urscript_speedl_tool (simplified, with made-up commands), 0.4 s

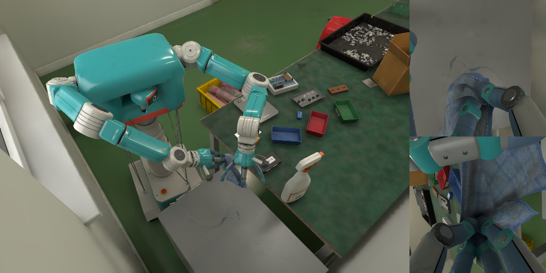R 20 867 566, 77 54 34, -63 59 50, 0, tips 0 -8 125, 7 0 127, 0 4 127, -7 0 128. L 94 869 469, -9 87 -49, -5 -49 -87, 0, tips 0 9 125, 75 0 122, 0 -3 127, -75 0 122. Camera 1756, -4 79 62, 100 5 0

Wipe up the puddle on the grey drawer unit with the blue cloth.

right: speedl(in_tool([0.003, 0.000, -0.001, 0.00, 0.00, 0.00]), a=5)
right: rq_move(255)
right: set_thumb([0.000, 0.000, 0.000])
right: set_index([0.000, 0.000, 0.000])
right: set_middle([0.000, 0.000, 0.000])
right: set_ring([0.000, 0.000, 0.000])
left: speedl(in_tool([-0.004, -0.001, -0.004, 0.01, 0.01, -0.01]), a=5)
left: rq_move(255)
left: set_thumb([0.000, 0.000, 0.000])
left: set_index([0.000, 0.000, 0.000])
left: set_middle([0.000, 0.000, 0.000])
left: set_ring([0.000, 0.000, 0.000])
